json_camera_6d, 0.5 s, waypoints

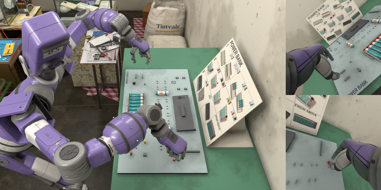R 123 231 1026, 1 73 68, 90 29 -32, 7, tips 15 31 125, 15 62 126, 6 44 74, -10 40 66. L -9 -170 1355, 1 73 68, -98 -12 14, 32, tips 15 -14 124, 15 -80 125, 6 -43 74, -10 -40 66. Base. Camera 911, -1 -73 -68
{"right": {"position": [0.123, 0.231, 1.026], "rotation": [0.437, -0.617, 0.654, 0.899, 0.293, -0.324], "gripper": 0.007, "thumb": [0.015, 0.031, 0.125], "index": [0.015, 0.062, 0.126], "middle": [0.006, 0.044, 0.074], "ring": [-0.010, 0.040, 0.066]}, "left": {"position": [-0.009, -0.170, 1.355], "rotation": [-0.182, 0.668, -0.722, -0.983, -0.118, 0.139], "gripper": 0.032, "thumb": [0.015, -0.014, 0.124], "index": [0.015, -0.080, 0.125], "middle": [0.006, -0.043, 0.074], "ring": [-0.010, -0.040, 0.066]}, "base": [0.000, 0.000, 0.000]}

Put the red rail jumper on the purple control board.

{"right": {"position": [0.122, 0.241, 1.035], "rotation": [0.437, -0.613, 0.659, 0.899, 0.288, -0.329], "gripper": 0.008, "thumb": [0.015, 0.033, 0.125], "index": [0.015, 0.061, 0.126], "middle": [0.006, 0.044, 0.074], "ring": [-0.010, 0.040, 0.067]}, "left": {"position": [-0.009, -0.170, 1.355], "rotation": [-0.182, 0.667, -0.722, -0.983, -0.118, 0.139], "gripper": 0.032, "thumb": [0.015, -0.014, 0.125], "index": [0.015, -0.079, 0.125], "middle": [0.006, -0.043, 0.073], "ring": [-0.010, -0.040, 0.066]}, "base": [0.000, 0.000, 0.000]}
